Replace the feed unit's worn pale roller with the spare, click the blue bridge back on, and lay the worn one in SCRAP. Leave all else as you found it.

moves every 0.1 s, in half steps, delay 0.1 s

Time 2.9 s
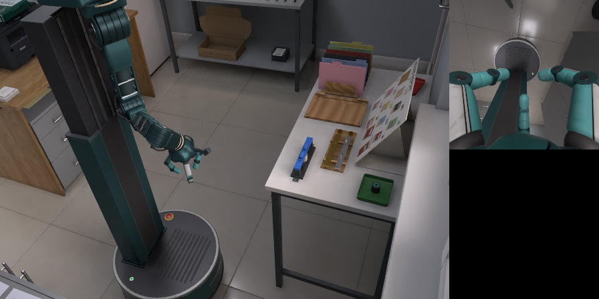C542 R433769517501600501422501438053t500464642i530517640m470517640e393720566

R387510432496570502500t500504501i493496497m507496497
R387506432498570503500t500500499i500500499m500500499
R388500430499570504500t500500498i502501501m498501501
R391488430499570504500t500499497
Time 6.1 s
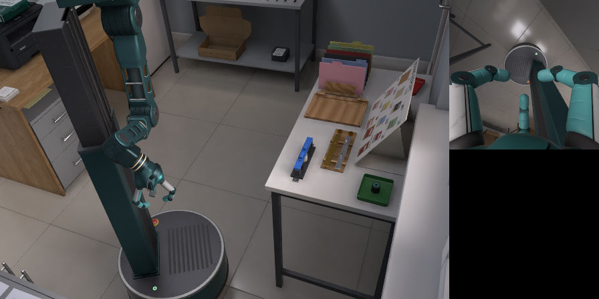C542 R421759485500600500401500515052t500466639i529517639m471517639e407721551

B508501587
B508501587
B508501587
B508501587
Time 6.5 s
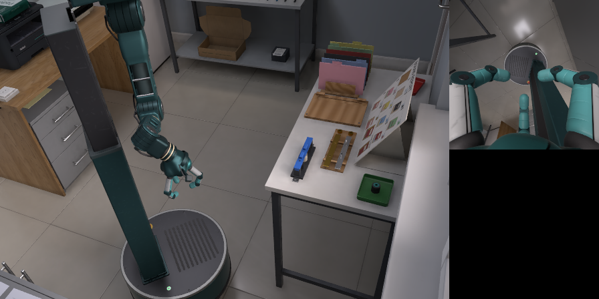C542 R442759497500600500401500489052t500466639i529517639m471517639e411721557

B508501586
B508501584
B507501581
B507501579
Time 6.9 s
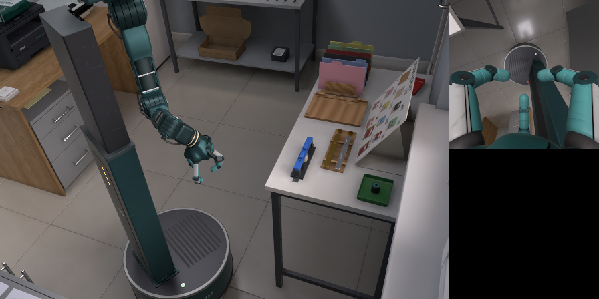C542 R458759513500600500406500465052t500466639i529517639m471517639e414721563

B507501576
B506501572
B506501567
B505501562
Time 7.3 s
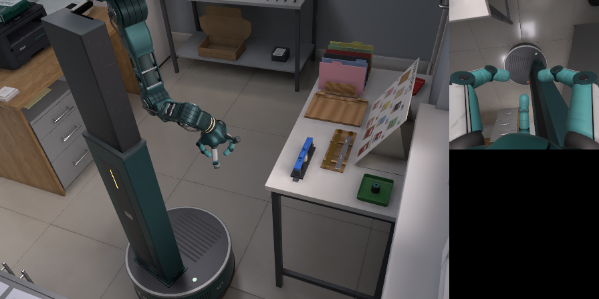C542 R468759530500600500416500446052t500466639i529517639m471517639e414721570

B505501557
B504501552
B504501545
B504501539
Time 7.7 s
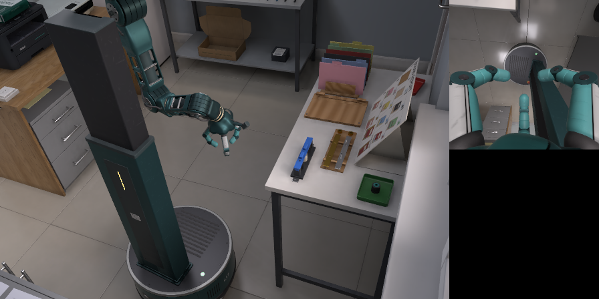C542 R474759543500600500425500434052t500466639i529517639m471517639e414721574

B503500532
B502500525
B501500518
R500498497 B501500512
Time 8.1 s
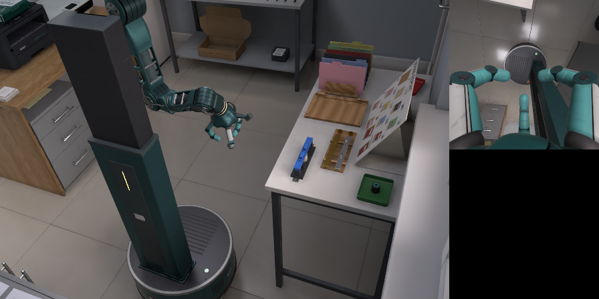C542 R475759550500600500431500428052t500466639i529517639m471517639e414721576

hold
B504500497
B510500489
B518500480
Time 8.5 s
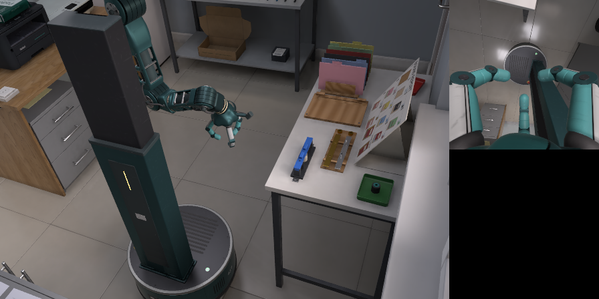C542 R476758551500600500431500428052t500466639i529517639m471517639e415721578

B525500471
R502502504 B531499463
B538499455
R500500500500502500500 B544498450
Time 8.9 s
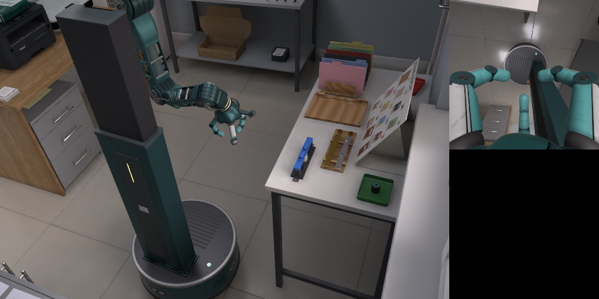C542 R480759555500600500424500435052t500466639i529517639m471517639e421721587

B550497444
B554497439
B560496436
B564496431
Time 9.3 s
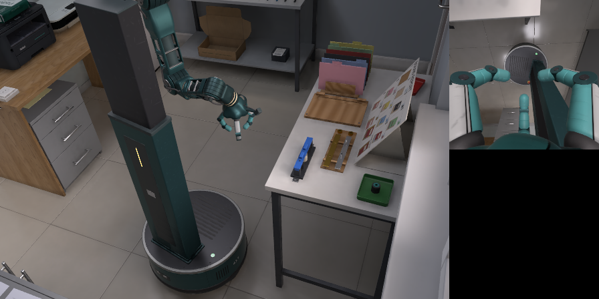C542 R488758561501600500414500449052t500466639i529517639m471517639e435721603

B567495427
B570494424
B572494423
B574494423
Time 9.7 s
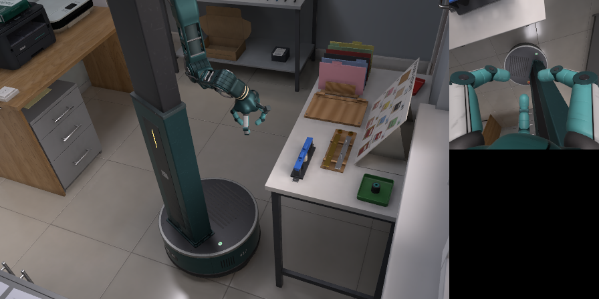C542 R499758567500600500405500469052t500466639i529517639m471517639e457721620

B575494423
B575494422
B574494423
B573494424
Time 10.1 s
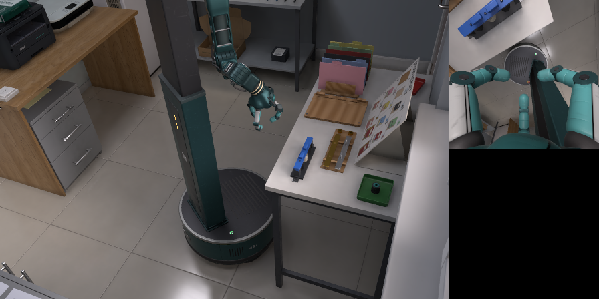C542 R513758571500600500400500492052t500466639i529517639m471517639e484721631

B572494427
B569495430
B565495433
B561495437
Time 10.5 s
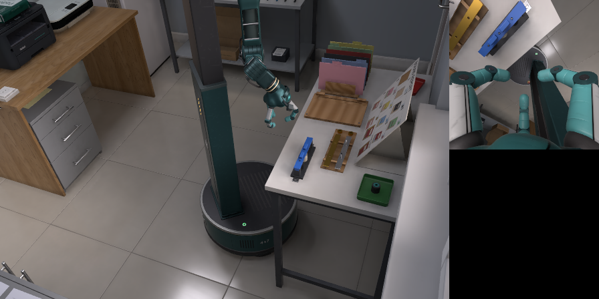C542 R527759571500600500401500514052t500466639i529517639m471517639e511721637

B557496442
B552496449
B546497453
B540497459
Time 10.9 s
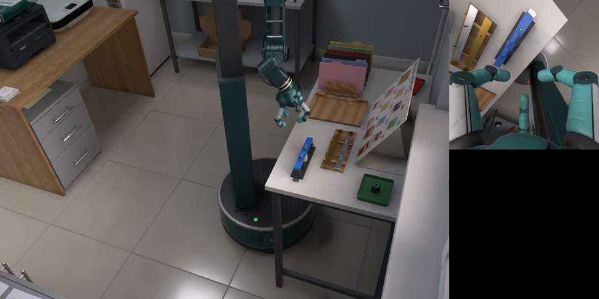C542 R537759570500600500405500530052t500466639i529517639m471517639e532721637

B534498467
B528498474
B521499483
R500500500 B513499490
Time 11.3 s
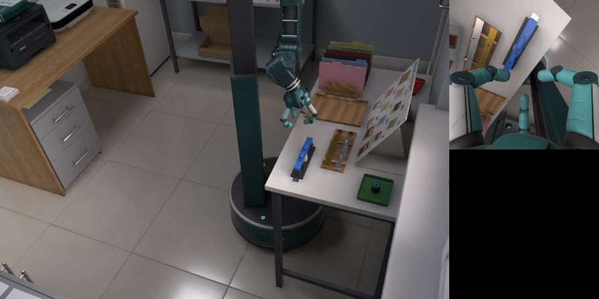C542 R543759568500600500408500539052t500466639i529517639m471517639e544721635

B506499496
hold
hold
R497500500
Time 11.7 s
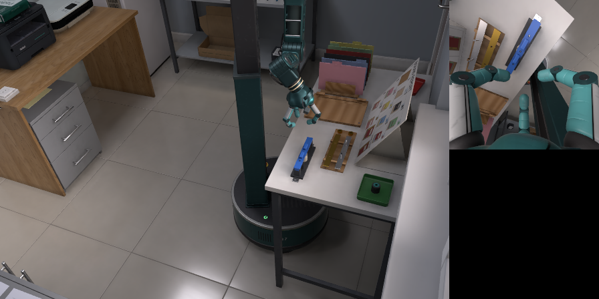C542 R543759568500600500408500539052t500466639i529517639m471517639e546721635

hold
hold
hold
hold
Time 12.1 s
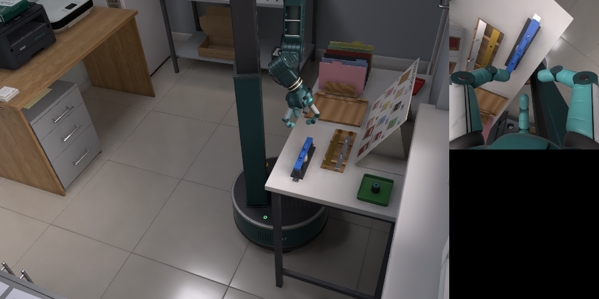C542 R543759568500600500408500539052t500466639i529517639m471517639e545721635

hold
R500502500 B500500500
R500510500e500510500
R500524500e500524500
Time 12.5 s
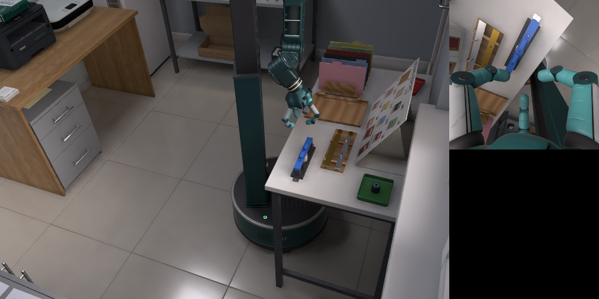C542 R543760568500600500408500539052t500466639i529517639m471517639e545721635

R500538500e500538500
R500548500e500544503
R500552500e500544503
R500546500e502542501
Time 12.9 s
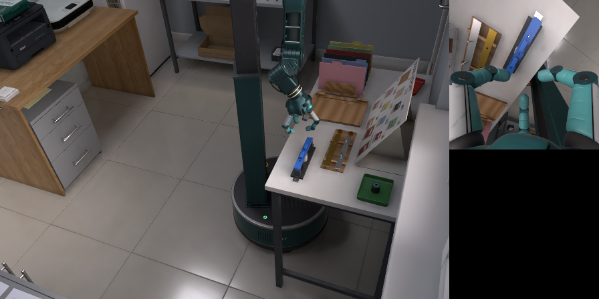C542 R543769568500600500408500539052t500466639i529517639m471517639e546730635

R500542500e500542500
R500542500e500542500
R500542500e500542500
R500542500e500542500
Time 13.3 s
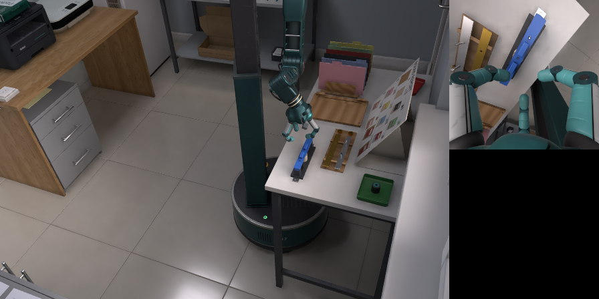C542 R543778568500600500408500539052t500466639i529517639m471517639e546739635

R500542500e500542500
R500540500e500542500
R500536500e500542500
R500526500e498540496
